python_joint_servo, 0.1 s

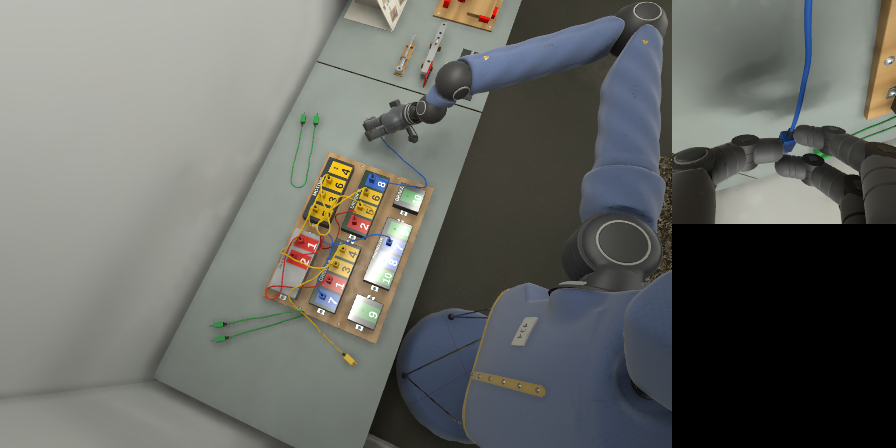R joints 80 90 -87 130 -57 -33 59, 654 -553 907, 62 -11 -78, 42 89 20, 0, tips 0 -12 158, 15 18 163, -15 2 156. Torso joints 640. Base. Camera 443 117 2005, 17 -28 -95, -92 -39 -5
arm.servo_j([1.402, 1.562, -1.516, 2.261, -0.988, -0.572, 1.036])
arm.gripper.move(0.000)
arm.move_thumb(0.000, -0.012, 0.158)
arm.move_index(0.015, 0.018, 0.163)
arm.move_middle(-0.015, 0.002, 0.156)
torso.move(0.640)
base.move(0.000, 0.000, 0.000)

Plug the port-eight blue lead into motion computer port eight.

arm.servo_j([1.430, 1.579, -1.473, 2.275, -1.038, -0.513, 1.028])
arm.move_thumb(0.000, -0.004, 0.153)
arm.move_index(0.015, 0.005, 0.156)
